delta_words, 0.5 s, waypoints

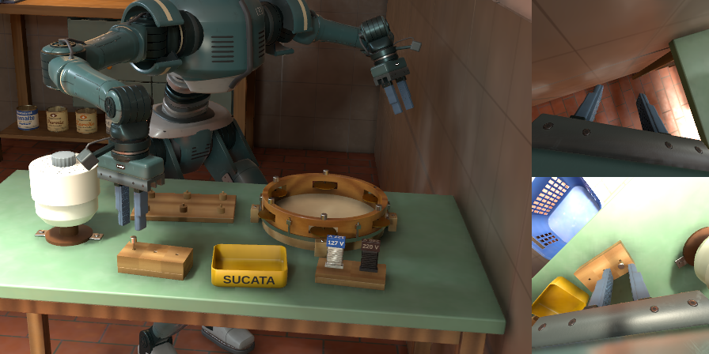R -218 521 1144, -1 100 0, -86 -1 51, 26. L 365 470 1776, 38 88 -28, -58 -1 -81, 55. Base. Camera 612, 1 35 94, 100 -3 0

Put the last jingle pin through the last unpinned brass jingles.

R left 1 down 26 tipaway 0 L right 0 B500500500
